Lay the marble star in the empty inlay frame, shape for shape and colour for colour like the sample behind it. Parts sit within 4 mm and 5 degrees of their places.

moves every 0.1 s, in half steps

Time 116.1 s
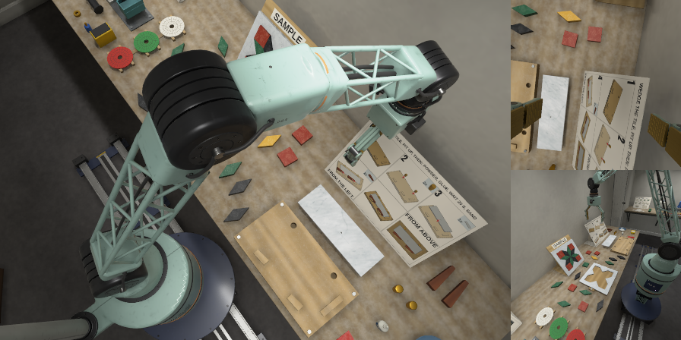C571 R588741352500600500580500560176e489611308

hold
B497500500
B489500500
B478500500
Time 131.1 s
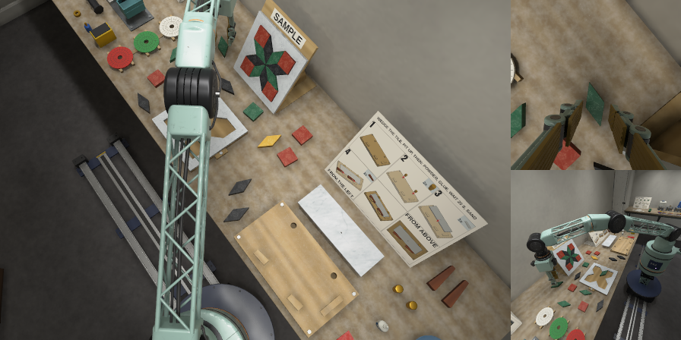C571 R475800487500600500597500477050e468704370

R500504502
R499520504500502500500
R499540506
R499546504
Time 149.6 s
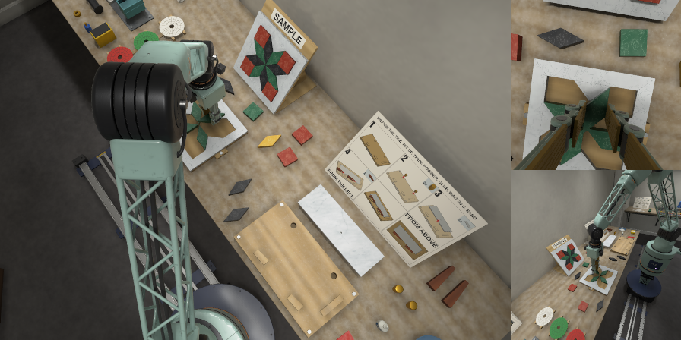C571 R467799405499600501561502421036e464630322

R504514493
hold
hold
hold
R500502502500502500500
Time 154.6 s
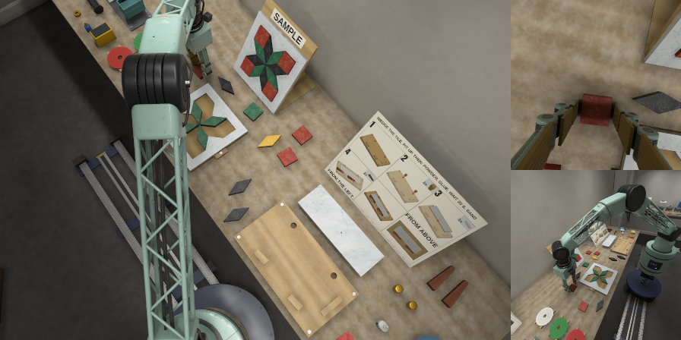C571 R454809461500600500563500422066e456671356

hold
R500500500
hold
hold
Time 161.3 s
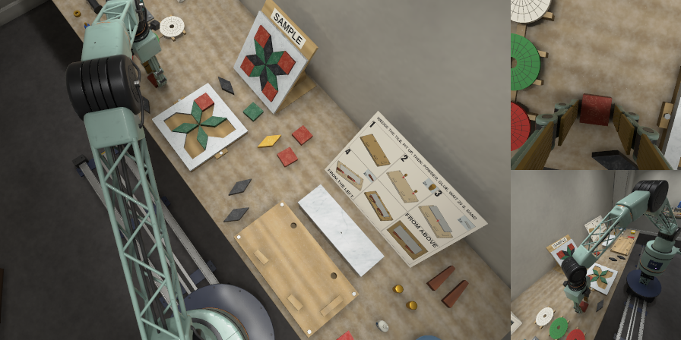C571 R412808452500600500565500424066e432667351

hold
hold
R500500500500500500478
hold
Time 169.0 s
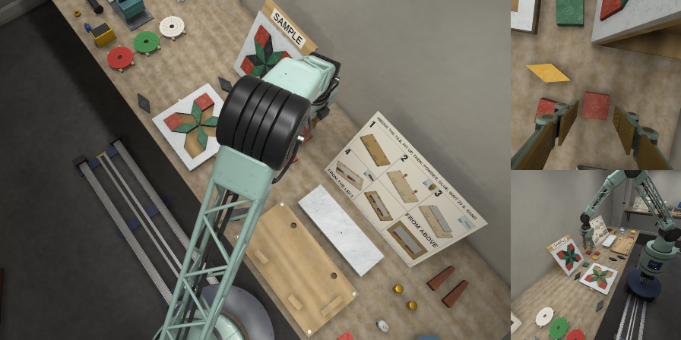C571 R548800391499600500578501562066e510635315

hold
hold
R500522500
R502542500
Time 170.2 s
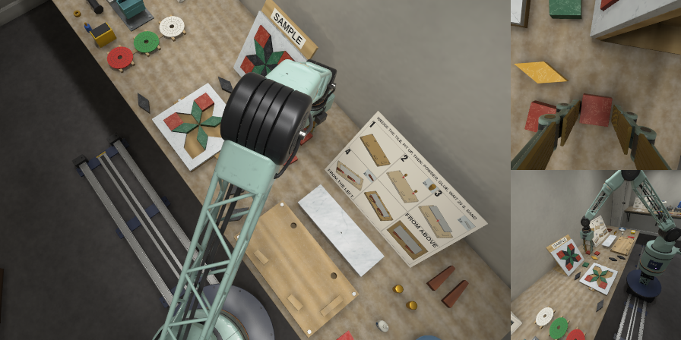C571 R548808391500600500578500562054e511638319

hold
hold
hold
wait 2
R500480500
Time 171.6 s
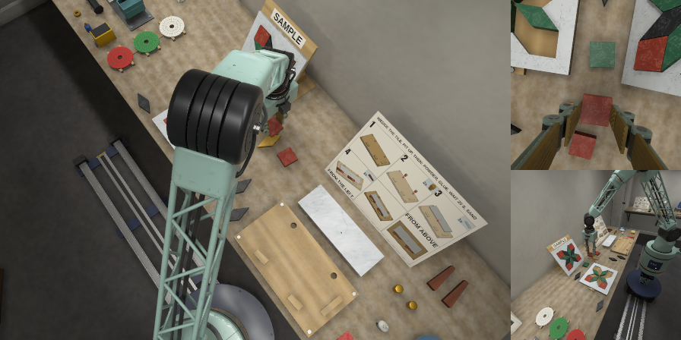C571 R518796394502600500579498561053e491628315

R384500509
R384500509
R385500511
R392506511
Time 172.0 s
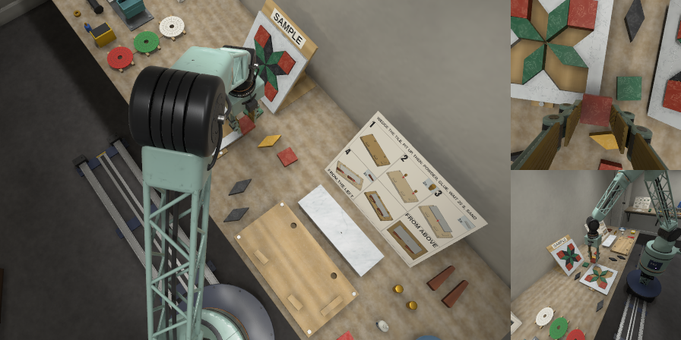C571 R493796397502600500580499560053e477626316

R407514508499502504500
R438522504
R471522502
R492514500
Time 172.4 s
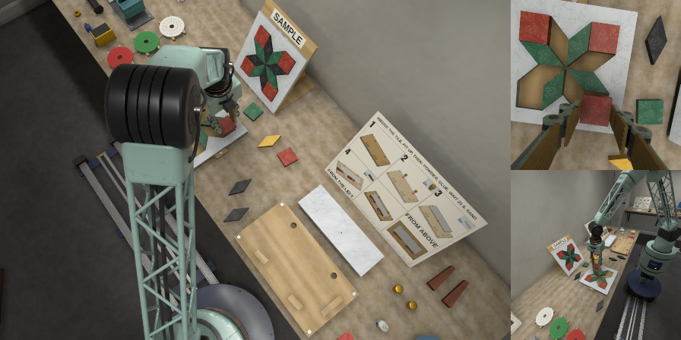C571 R480799398502600500580499560053e470628319

hold
hold
hold
R498504502
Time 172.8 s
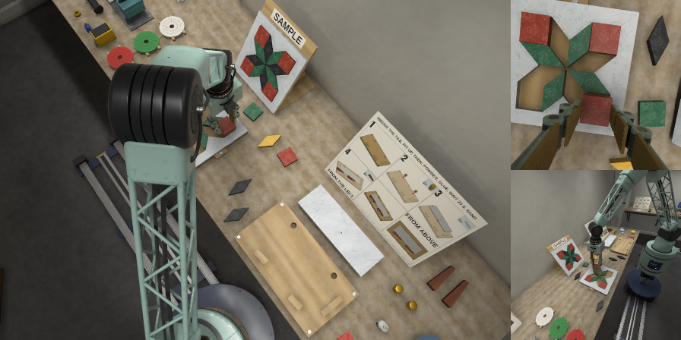C571 R479800398500600500580500560053e471628320

R496506499
R496508499
R498508500
R498510502
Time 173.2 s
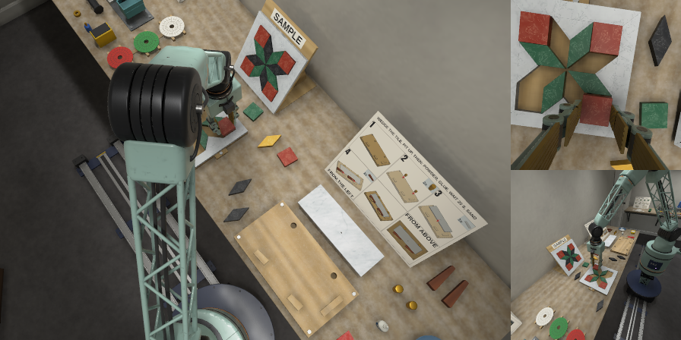C571 R479802398500600500580500560053e470629320

R498512500
R500514500
R502516500
R502512500
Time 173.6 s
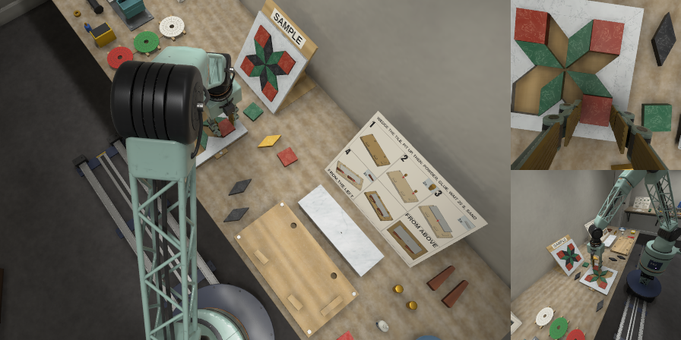C571 R479805398500600500580500560053e470630322

hold
hold
R502502500500500500515
R500502500500500500510
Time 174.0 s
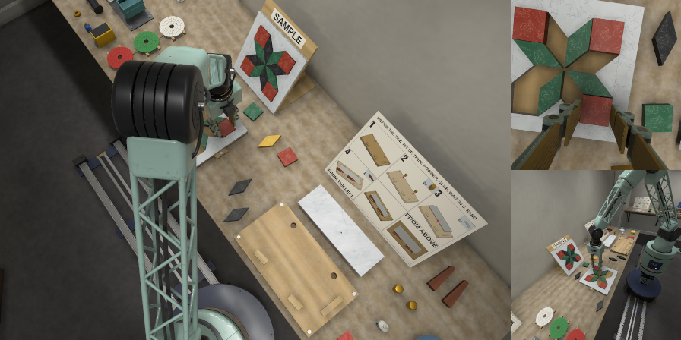C571 R479805398500600500580500560054e471631323

hold
R500500502
hold
hold
hold
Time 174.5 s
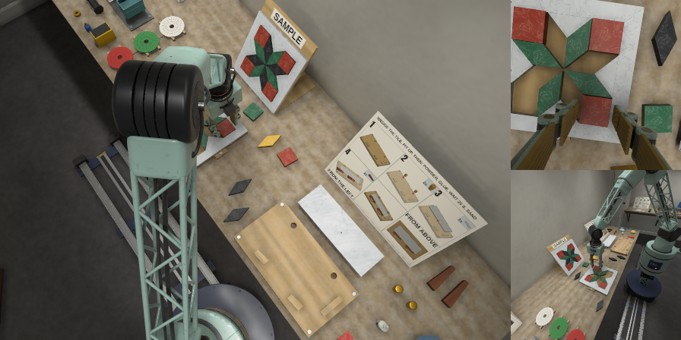C571 R479806398500600500580500560063e471631323

R500480498
R507460495502500500503
R538450481502502500500
R572462466500504500500
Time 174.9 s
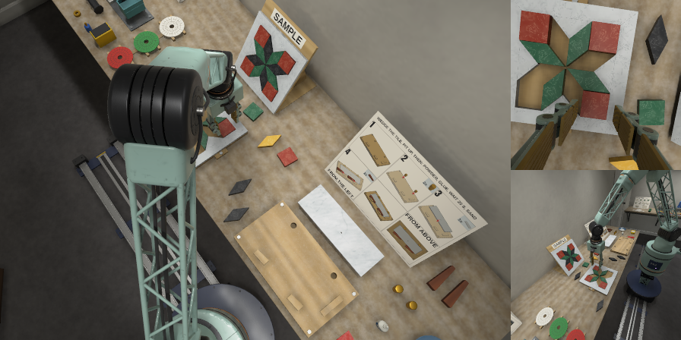C571 R482799397500600501580499560066e472627318

R595480454498506500500
R598494448498506500500
R602502451498506500500
R602502449498506500500
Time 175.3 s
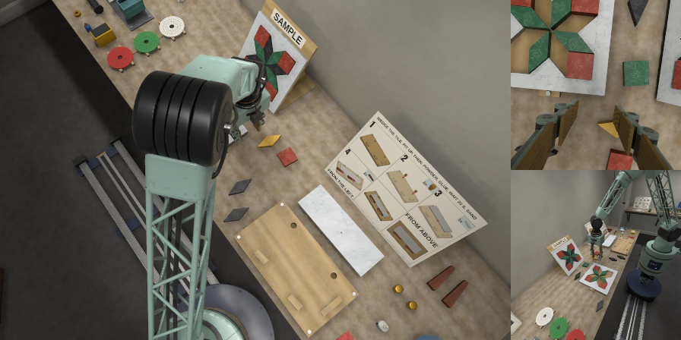C571 R502796386499600501583500556066e483623311

R602502451498506498500
R600504451498506498500
R600506451498506498500
R595510452496506497500
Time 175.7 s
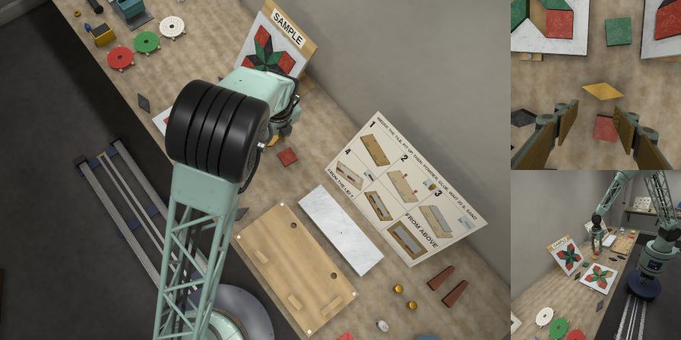C571 R523797376498600501585501553066e496622305

R573516464497506495500
R543522478
R518516491499502496500
hold
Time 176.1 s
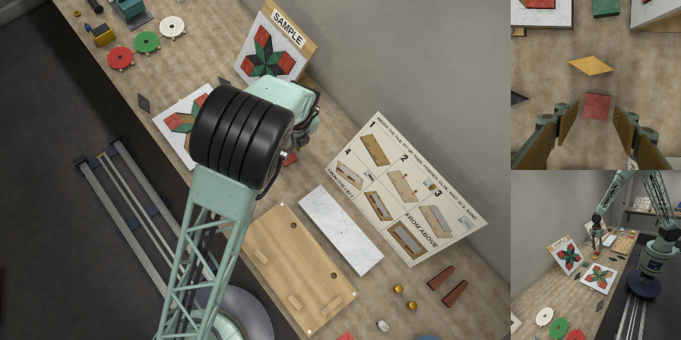C571 R534801371499600501587501550066e502623304

R500500500
hold
hold
hold
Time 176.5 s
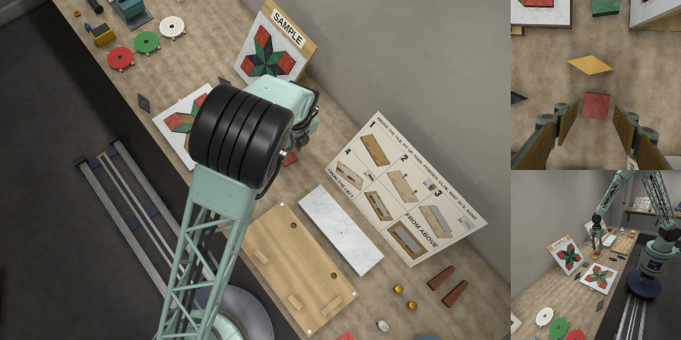C571 R534801371500600500587500550066e502623305

R500522500
R500542500
R502544500
R500526498
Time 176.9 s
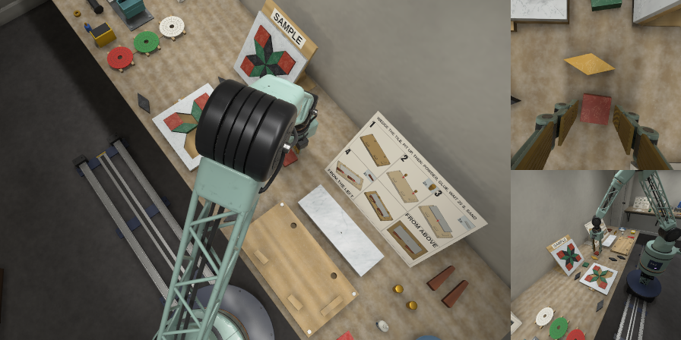C571 R534807371500600500587500550066e504627308

R500512498
hold
hold
R500498502500500500478
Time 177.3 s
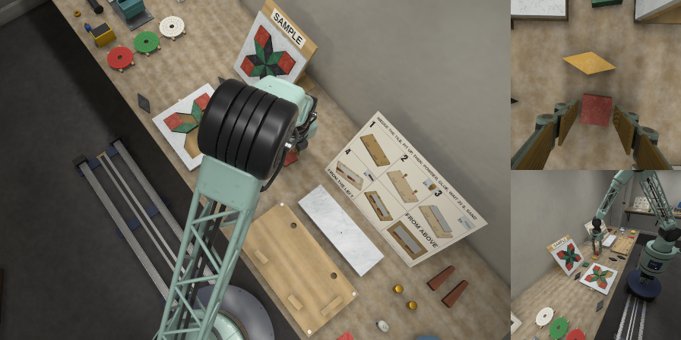C571 R534809370500600500587500550066e504628309

hold
hold
hold
hold
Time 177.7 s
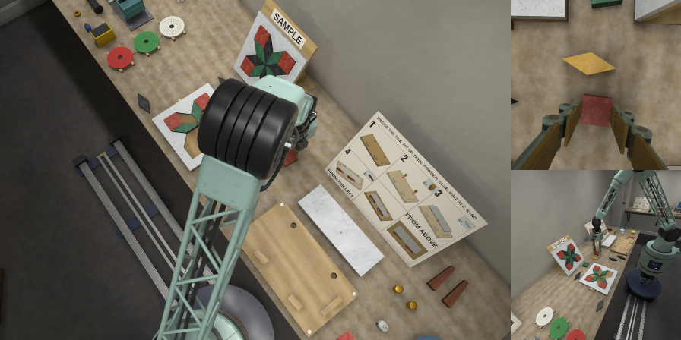C571 R534808371500600500587500550053e504628309

hold
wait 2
R500480500
R494458499500504500500
R465440501500522500500
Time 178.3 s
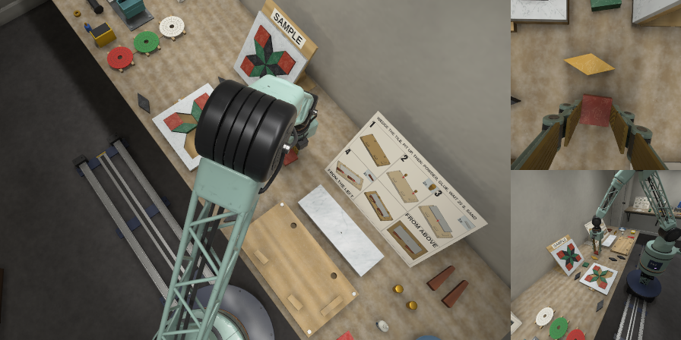C571 R533804371500600500587500549053e503625307

R431442506500542500500
R404460509498550500500
R390482510498552502500
R383498511498552502500
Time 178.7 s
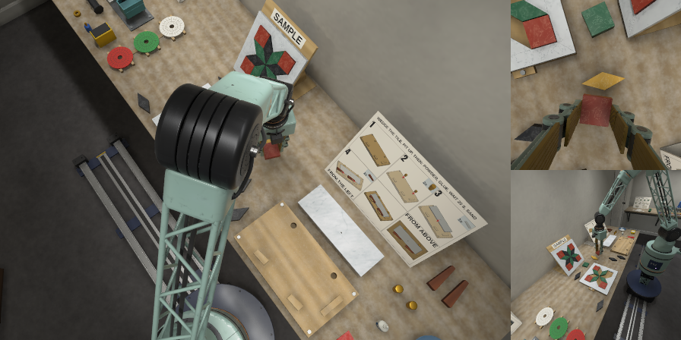C571 R516796372501600500599499517053e490619303

R382500509499552504500
R382500511501552504500
R382500509501552504500
R382500511501552504500
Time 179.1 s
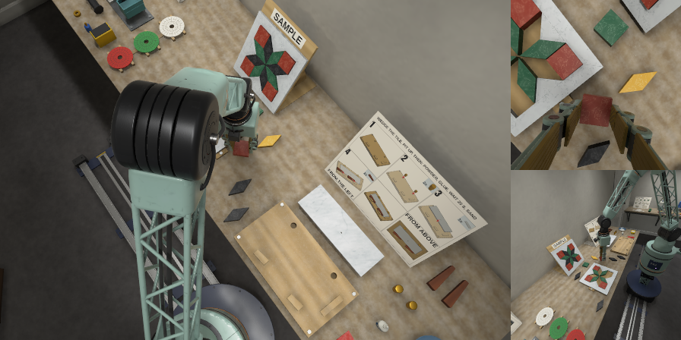C571 R491796374502600500598498479053e476617304

R383500511501552504500
R383502511499552506500
R384502509499552506500
R390508510501552504500
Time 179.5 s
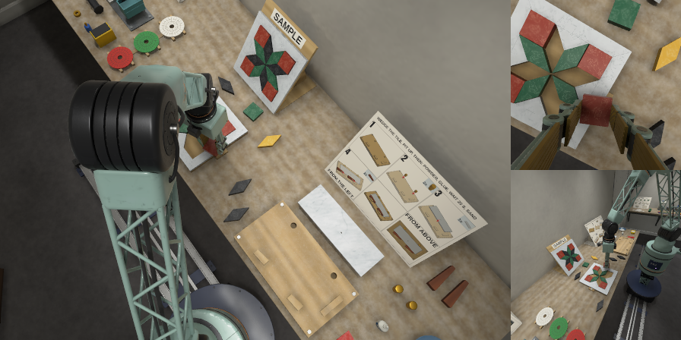C571 R467796377502600499582498443053e462617306

R404514509501550504500
R438520506501540504500
R469522504501530504500
R491516502501516504500
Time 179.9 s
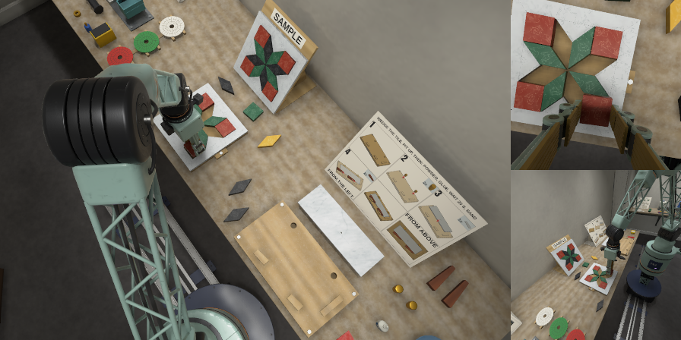C571 R452799378502600500562499421053e454619309

hold
hold
R500498500
hold
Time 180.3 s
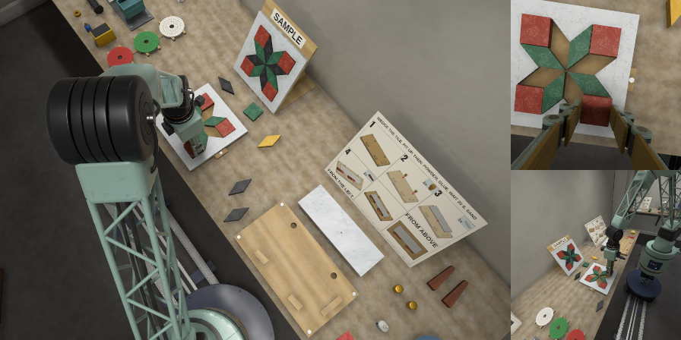C571 R452800378500600500560500420053e455620310

R498502500
R496504499
R496508499
R498508500
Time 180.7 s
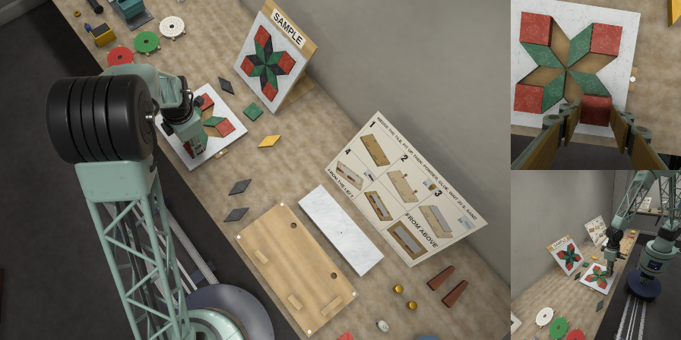C571 R452801378501600500560500420053e454620310

R502510502
R502510502
R502514500
R500516498
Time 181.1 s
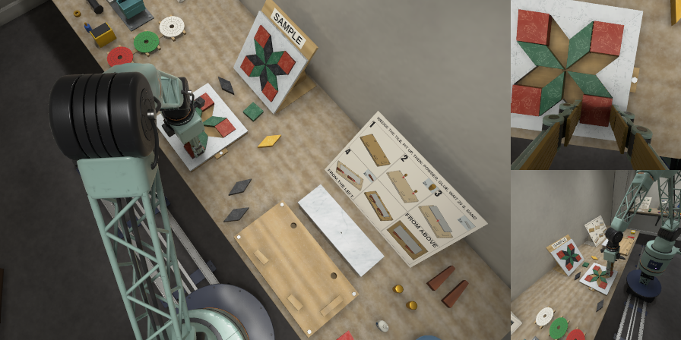C571 R452804378500600500560500420053e454622312

R500512498
hold
hold
hold
R500500498500500500514
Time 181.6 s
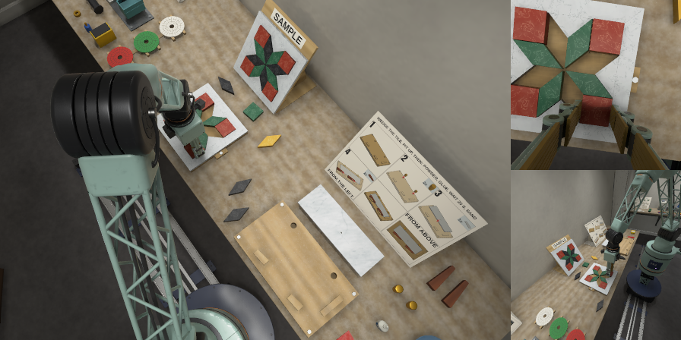C571 R452805378500600500560500420053e454622313

R500500500500500500510
hold
R500500500
hold
hold
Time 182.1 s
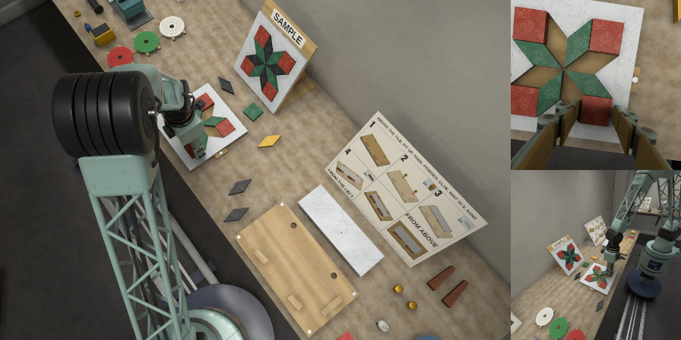C571 R452805378500600500560500420063e454622313

hold
hold
R500480498
R504462493500500500487
R521452466500496500500
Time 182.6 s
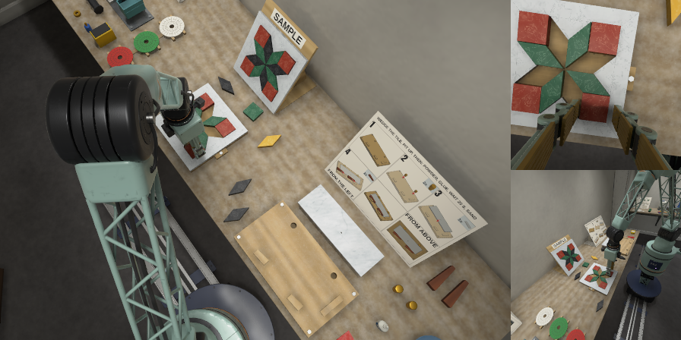C571 R452800377500600500560500420059e455620310

R541462439500492502500
R554476417500490502500
R557492411498490500500
R557500411498490498500
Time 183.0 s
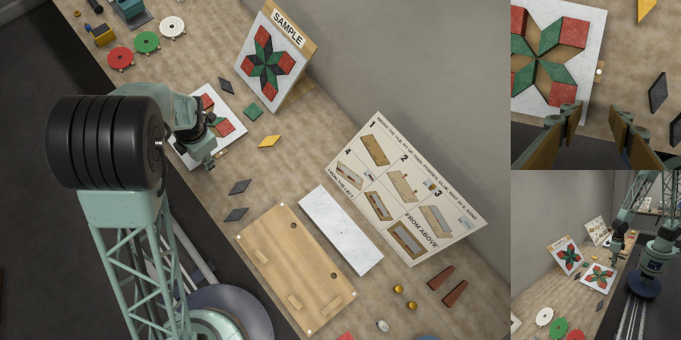C571 R463796360499600501566501425050e461612298

R557502411498488500500
R557500408496488499500
R559502412496490497500
R557502411496490497500
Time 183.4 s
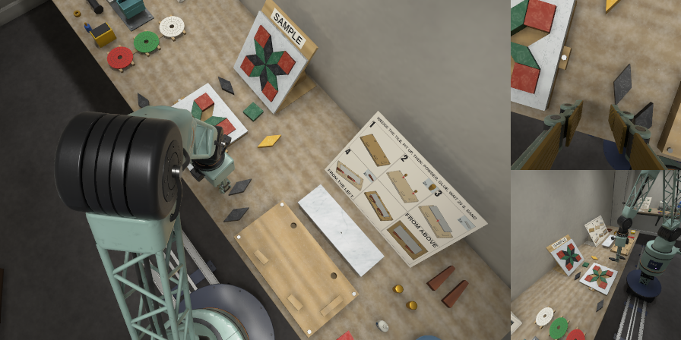C571 R475796341499600502572502430050e468607288

R557502411496490497500
R557504410495490497500
R554508415495490497500
R542516435496492497500
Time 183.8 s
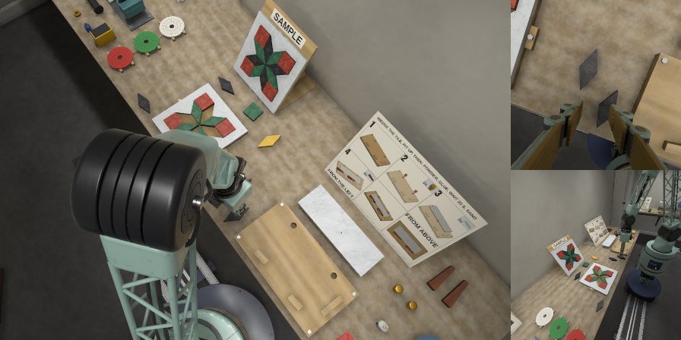C571 R487798323499600502577502436050e475604280

R524522460496494497500
R510516482
R503508495
hold
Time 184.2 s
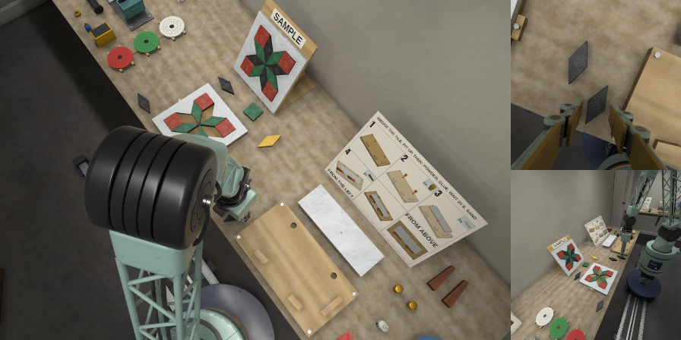C571 R489800319499600501578501438050e478604281

hold
hold
R500522500
R502542500
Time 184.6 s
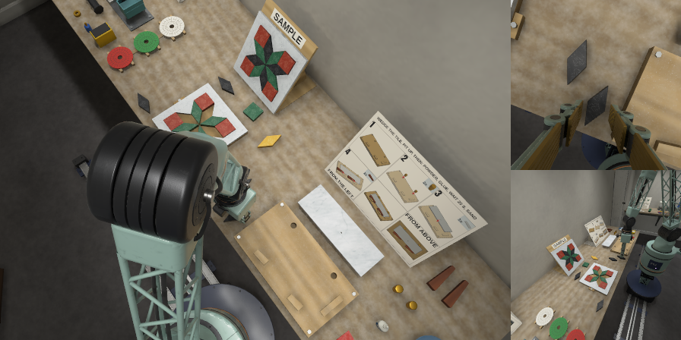C571 R489803319500600500578500438050e479605283

R502544500
R500526498
R500512498
hold
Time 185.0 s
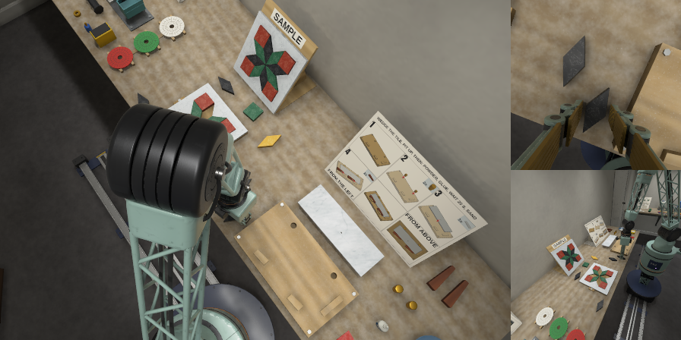C571 R489809319500600500578500438050e481610291

hold
R498498500500500500478
hold
R500500500
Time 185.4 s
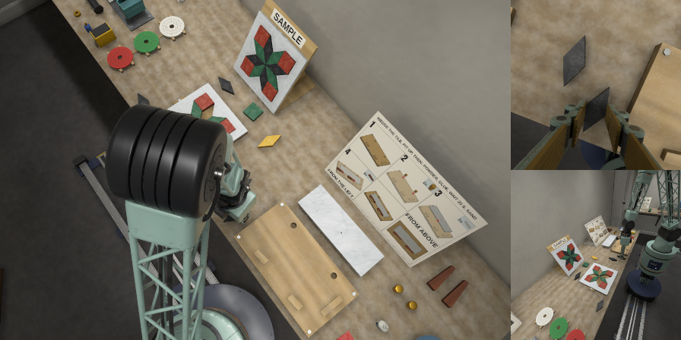C571 R489808319500600500578500438036e481610291

hold
hold
hold
hold
hold
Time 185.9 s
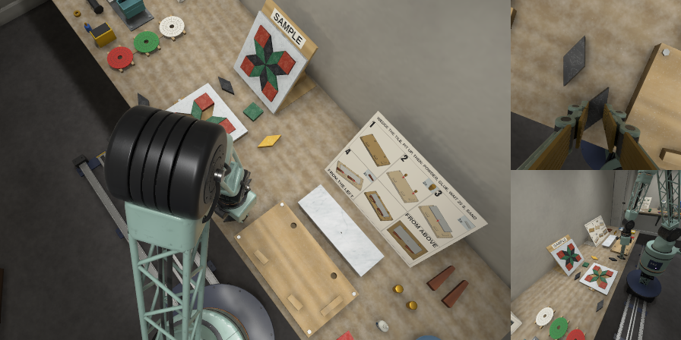C571 R489808319500600500578500438028e481609290

R500494500
R500484500
R500478500
R500476500500502500522
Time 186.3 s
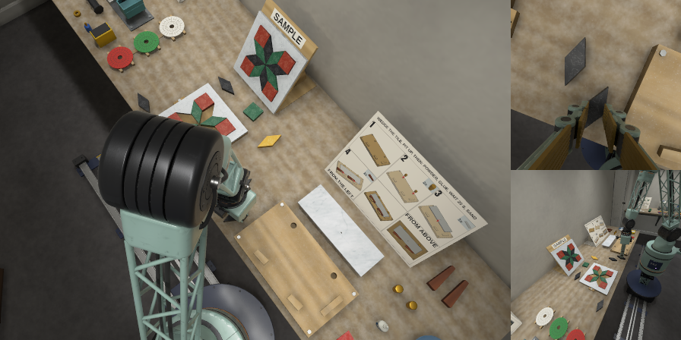C571 R489805319500600500578500438028e480607287

R500474502
R500474500500500500500
R500484500
hold
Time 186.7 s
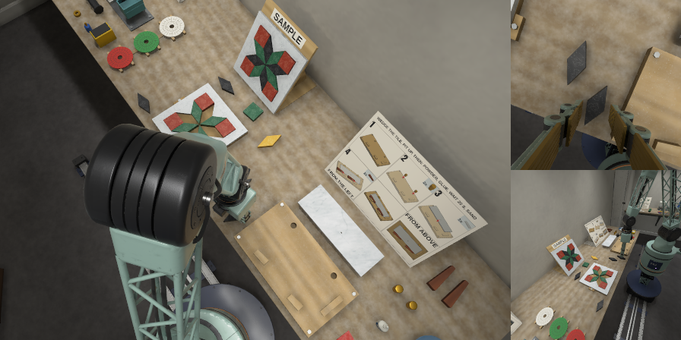C571 R489800319500600500578500437050e478605281

hold
hold
hold
hold
R500522500
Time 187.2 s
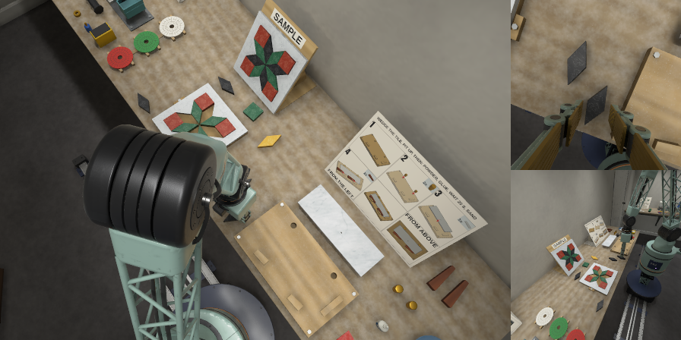C571 R489800319500600500578500437050e478605281

R500542500
R500544502
R498528500
R500512500
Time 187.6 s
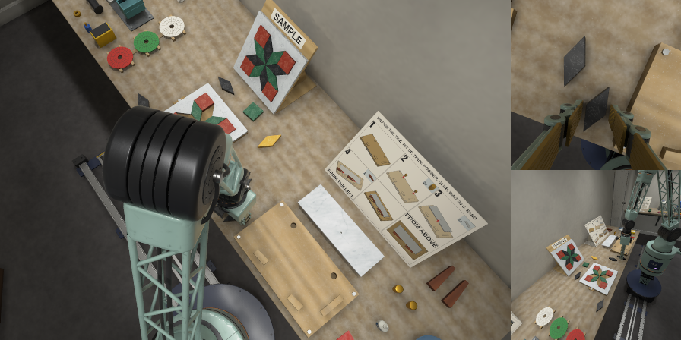C571 R489808319500600500578500437050e481609290

hold
hold
R500500500500500500478
hold
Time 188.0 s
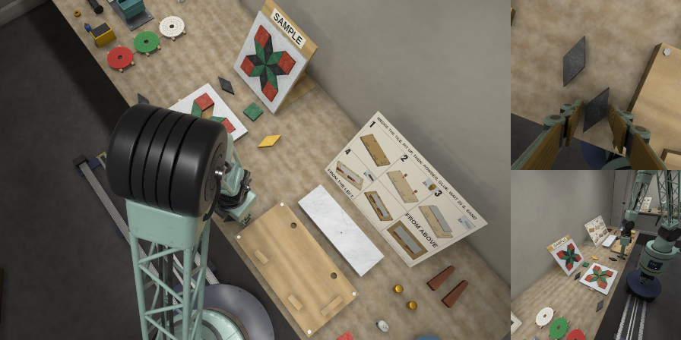C571 R489808319500600500578500437050e481610291

hold
hold
hold
hold
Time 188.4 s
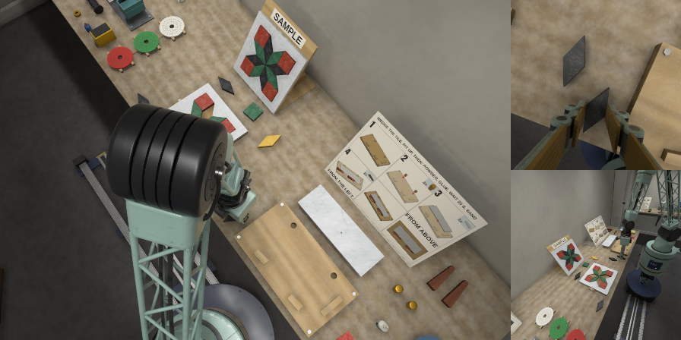C571 R489808319500600500578500437036e481610291

hold
hold
R500480500
R497458504500498500500
R491442527500494500500
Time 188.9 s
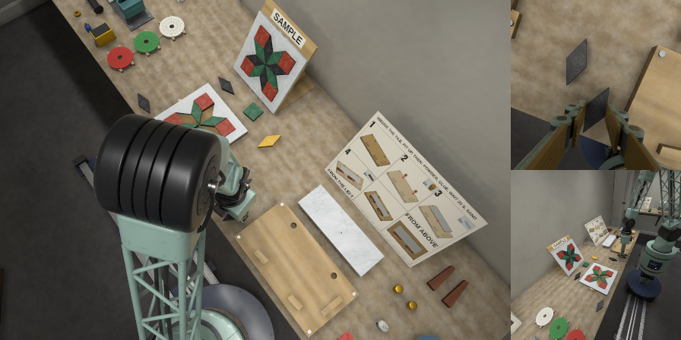C571 R489803320500600500578500438036e479607286

R484444560500488500500
R475462583498484500500
R470482598500484500500
R469500604502484502500
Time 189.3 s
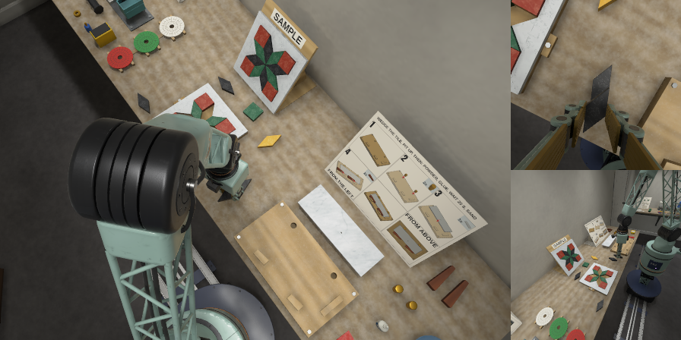C571 R484796335501600499584498446036e473605284

R469500604504486503500
R469502602504486503500
R469500602504484503500
R469502604504484501500
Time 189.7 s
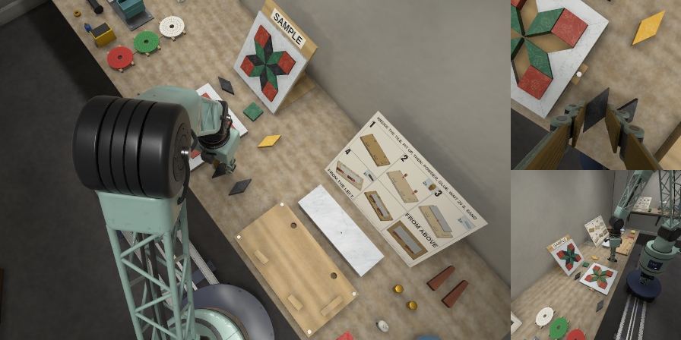C571 R478796359501600498590499456036e469611296

R469502602504484501500
R469502604506486501500
R469502602505486503500
R469500602504484503500
